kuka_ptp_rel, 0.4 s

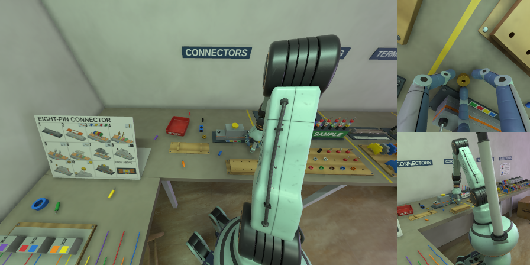R joints 65 22 115 16 39 -128, 162 -399 17, 0 0 -100, 64 77 0, 37, tips 0 -27 147, 23 13 146, -23 13 147. Torso joints 157. Base. Head -45 45. Camera 39 153 609, 50 -50 -71, -70 -71 0

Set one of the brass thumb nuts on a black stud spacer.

GRIP(21.6)
SET_thumb({thumb_x 0.0, thumb_y 4.9, thumb_z -0.1})
SET_index({index_x -4.4, index_y -2.6, index_z 0.1})
SET_middle({middle_x 3.7, middle_y -2.7, middle_z -0.1})
